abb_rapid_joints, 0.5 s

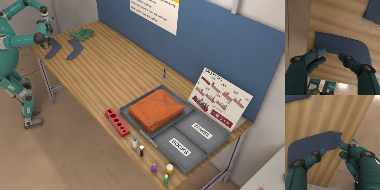R joints 111 64 -78 126 -80 83 49, 385 -115 118, 0 2 -100, -80 -60 -1, 31, tips 0 -25 145, 12 23 146, -12 24 146. L joints 106 65 -73 112 -83 88 6, 462 153 121, 2 0 -100, 43 -90 1, 28, tips 0 22 145, 12 -22 146, -12 -23 146. Torso joints 426. Base. Camera 300 -2466 1488, 30 67 -68, 91 -42 -1
T_ROB_R: MoveAbsJ [110.9,64.0,-77.5,125.6,-80.2,83.1,49.1], vmax, fine, tool0;
T_ROB_R: g_MoveTo 31.2;
T_ROB_R: Set_thumb [0.0,-24.7,145.4];
T_ROB_R: Set_index [11.5,23.4,146.2];
T_ROB_R: Set_middle [-11.5,23.8,146.4];
T_ROB_L: MoveAbsJ [105.5,65.1,-73.1,111.6,-82.9,88.1,5.9], vmax, fine, tool0;
T_ROB_L: g_MoveTo 27.9;
T_ROB_L: Set_thumb [0.0,22.3,144.5];
T_ROB_L: Set_index [11.5,-22.1,146.0];
T_ROB_L: Set_middle [-11.5,-23.3,145.9];
Set_torso [425.9];
Set_base [0.0,0.0,0.0];

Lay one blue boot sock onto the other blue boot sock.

T_ROB_R: MoveAbsJ [110.4,64.9,-78.9,127.1,-80.7,81.9,44.4], vmax, fine, tool0;
T_ROB_R: g_MoveTo 29.2;
T_ROB_R: Set_thumb [0.0,-23.5,144.9];
T_ROB_R: Set_index [11.5,22.6,146.2];
T_ROB_R: Set_middle [-11.5,21.7,146.4];
T_ROB_L: MoveAbsJ [104.4,64.8,-73.4,110.4,-83.6,88.4,-4.6], vmax, fine, tool0;
T_ROB_L: g_MoveTo 28.0;
T_ROB_L: Set_thumb [0.0,22.4,145.5];
T_ROB_L: Set_index [11.5,-22.4,147.1];
T_ROB_L: Set_middle [-11.5,-23.0,145.8];
